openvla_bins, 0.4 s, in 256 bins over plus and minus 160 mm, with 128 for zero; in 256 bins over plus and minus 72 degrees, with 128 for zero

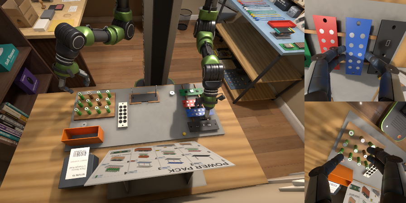R -354 -71 657, -3 55 84, 72 -57 40, 56, tips 0 -37 145, 12 36 147, -12 36 147. L 258 54 744, -4 53 85, 12 84 -52, 44, tips 0 31 145, 12 -30 147, -12 -30 147. Base. Camera 688, 3 -55 -84

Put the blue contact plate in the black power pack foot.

128 128 128 128 128 128 114 128 128 128 128 128 128 128 128 128 102 87 84 128 128 128 58 128 128 128 128 128 128 128 128 128 128 128 128
